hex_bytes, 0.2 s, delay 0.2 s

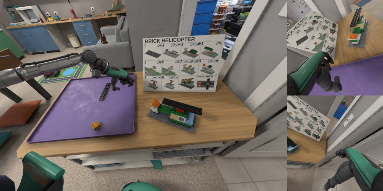R 388 102 76, -1 100 0, 37 0 93, 96, tips 15 -12 123, 21 106 124, 4 106 125, -13 107 122, -28 104 102. L -134 368 419, 0 100 -2, -93 0 -36, 27, tips 16 -18 107, 16 -76 108, 7 -43 74, -10 -41 66, -21 -39 60. Base. Camera 459, -6 71 70, 100 8 0

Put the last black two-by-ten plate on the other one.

8008008008008008000008008008008008008008008008008008008008008008006629C88668007EB982B88800800800800800800800800800800800800800800800800800800
